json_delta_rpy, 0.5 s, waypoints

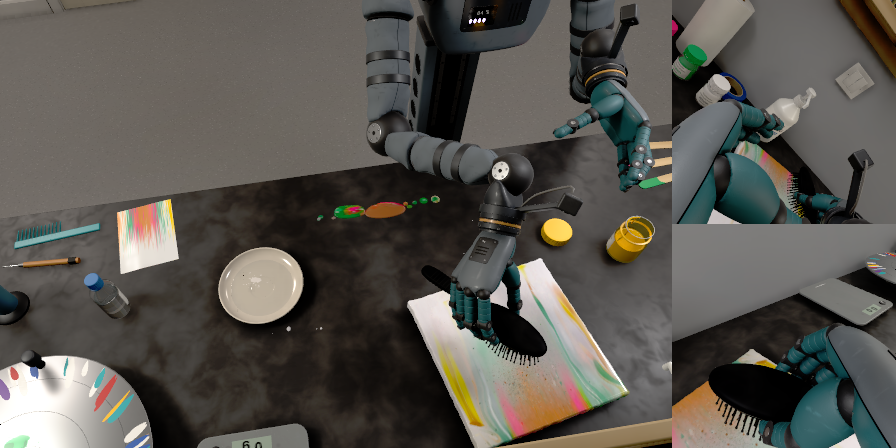R 638 -127 116, 56 21 -80, 52 -84 15, 37, tips 15 19 124, 22 75 125, 4 67 126, -12 65 121, -28 84 109. L 453 45 255, 61 -79 -12, -78 -62 9, 96, tips 15 12 123, 21 -106 124, 4 -106 125, -13 -107 122, -28 -104 102. Camera 903 -380 841, -56 4 -83, 14 99 -5

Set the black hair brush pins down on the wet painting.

{"right": {"position": {"x": 33.5, "y": 63.8, "z": -20.0}, "rotation": {"roll": 0.3, "pitch": -0.1, "yaw": 9.2}, "grip": 0.24, "thumb": {"thumb_x": 0.9, "thumb_y": 18.8, "thumb_z": -3.6}, "index": {"index_x": -0.5, "index_y": -8.8, "index_z": -1.7}, "middle": {"middle_x": 0.0, "middle_y": -9.0, "middle_z": -4.0}, "ring": {"ring_x": 0.0, "ring_y": 0.2, "ring_z": -0.1}, "little": {"little_x": 0.0, "little_y": -1.0, "little_z": 0.0}}, "left": {"rotation": {"roll": 0.0, "pitch": -0.1, "yaw": 0.0}}}
